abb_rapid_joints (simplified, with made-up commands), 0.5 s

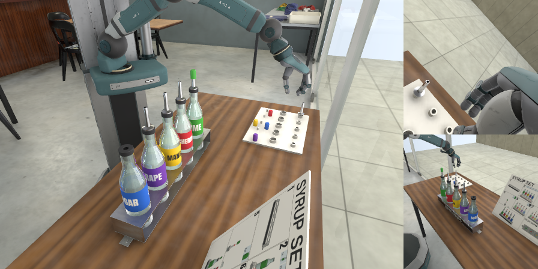R joints -46 48 69 26 0, 547 535 156, 0 0 -100, 69 72 0, 23, tips 15 28 124, 24 66 125, 6 66 125. Torso joints 549. Base. Camera 1135 -167 506, -74 40 -54, 47 88 -1
MoveAbsJ [-46.5,48.1,68.7,26.4,0.0], v10, fine, tool0;
g_MoveTo 23.0;
Set_thumb [14.8,27.8,124.4];
Set_index [23.6,65.6,125.3];
Set_middle [6.0,66.0,125.2];
Set_torso [549.0];
Set_base [0.0,0.0,0.0];

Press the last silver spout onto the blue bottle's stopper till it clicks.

MoveAbsJ [-52.2,65.0,45.1,32.8,0.0], v300, fine, tool0;
g_MoveTo 23.3;
Set_thumb [14.8,27.9,124.4];
Set_index [23.6,65.5,125.2];
Set_middle [6.0,66.0,125.3];
